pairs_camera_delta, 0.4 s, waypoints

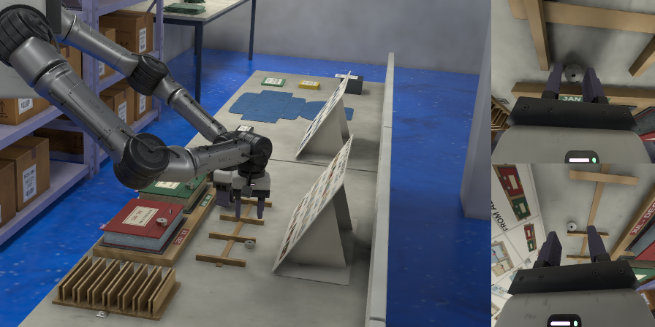R 8 124 1882, -6 94 33, -100 -3 -8, 45. L -62 109 2217, -6 94 33, -29 30 -91, 35. Base. Camera 862, 6 -94 -33

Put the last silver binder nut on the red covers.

R: position x=+0 y=+0 z=+0 | L: position x=+0 y=+8 z=+2 rotation rx=+0.0 ry=+0.1 rz=-0.2 | base forward=+0 left=+0 turn_left=+0.0
